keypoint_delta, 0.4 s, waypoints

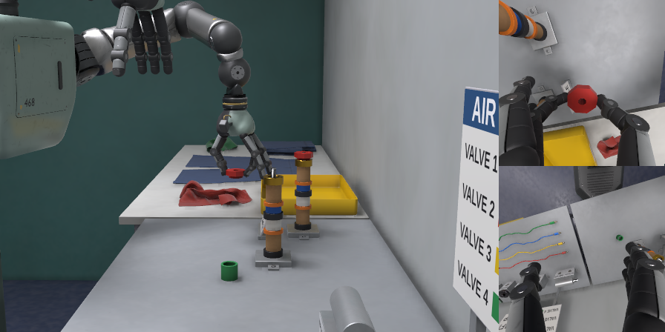R -175 8 953, 0 100 0, 21 0 98, 126, tips 0 -75 145, 23 74 147, 0 74 147, -23 74 147. L -33 262 1415, 1 100 0, -94 1 35, 39, tips 0 30 145, 23 -77 145, 0 -27 146, -23 -80 144. Base. Camera 445, 0 18 98, 100 0 0

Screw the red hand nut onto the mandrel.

R500500500500500499500500499 L567411387512500487490501512t500487496i500500500m500519494r500500500 B500500500
